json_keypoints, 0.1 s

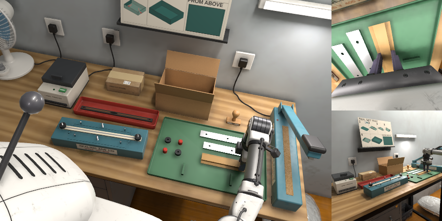R 698 -397 25, 0 0 -100, -100 -4 0, 25. Base. Camera 58 -219 945, 66 14 -74, 26 -97 5
{"arm": {"points": [698.3, -397.2, 144.9, 720.6, -395.9, 24.9, 675.3, -397.7, 25.0]}, "base": [0.0, 0.0, 0.000]}

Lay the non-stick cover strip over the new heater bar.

{"arm": {"points": [697.6, -392.7, 175.6, 717.0, -391.3, 55.6, 677.6, -392.8, 55.7]}, "base": [-0.2, -0.1, 0.000]}
